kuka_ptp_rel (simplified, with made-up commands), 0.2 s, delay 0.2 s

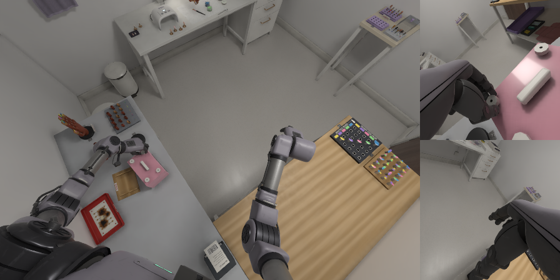R joints 20 -12 81 -13 -64 2, 597 -185 315, 0 0 -100, 100 0 0, 96, tips 15 -12 123, 26 105 124, 5 106 125, -16 106 122, -40 102 103. L joints -10 38 70 82 -47 -76, 327 486 132, 1 1 -100, -78 62 0, 16, tips 14 -30 124, 22 -60 126, 5 -61 125, -12 -42 56, -28 -40 51. Torso joints 745. Base. Camera 212 21 1052, 34 14 -93, 38 -93 0

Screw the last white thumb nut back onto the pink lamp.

L: PTP_REL {A1 7.34, A2 -1.80, A3 -8.77, A4 -5.45, A5 -9.34, A6 -13.59}
L: GRIP(0.9)
